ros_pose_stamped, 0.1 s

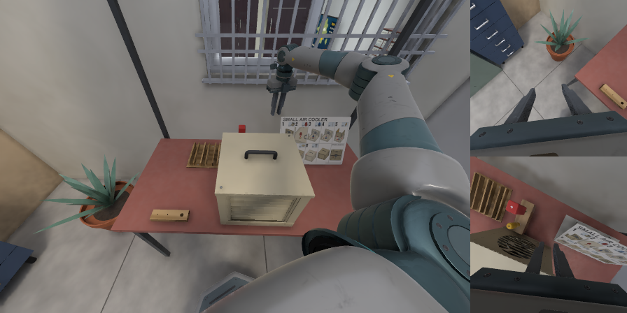R 673 -571 347, 1 0 -100, -21 -98 -1, 24. L 459 484 374, 38 17 -91, 42 -91 0, 69. Base. Camera 123 -38 776, 61 -33 -72, -47 -88 0
right_pose: {position: {x: 0.6730, y: -0.5713, z: 0.3475}, orientation: {x: -0.995, y: 0.104, z: -0.004, w: 0.003}}
right_gripper: {position: 0.0241}
left_pose: {position: {x: 0.4593, y: 0.4839, z: 0.3741}, orientation: {x: -0.954, y: -0.209, z: -0.212, w: 0.045}}
left_gripper: {position: 0.0690}
base: {forward: 0.0000, left: 0.0000, turn_left: 0.000}

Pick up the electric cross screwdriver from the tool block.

right_pose: {position: {x: 0.6733, y: -0.5712, z: 0.3472}, orientation: {x: -0.995, y: 0.104, z: -0.003, w: 0.002}}
left_pose: {position: {x: 0.4596, y: 0.4839, z: 0.3739}, orientation: {x: -0.954, y: -0.209, z: -0.211, w: 0.045}}
base: {forward: -0.0051, left: -0.0535, turn_left: 0.079}
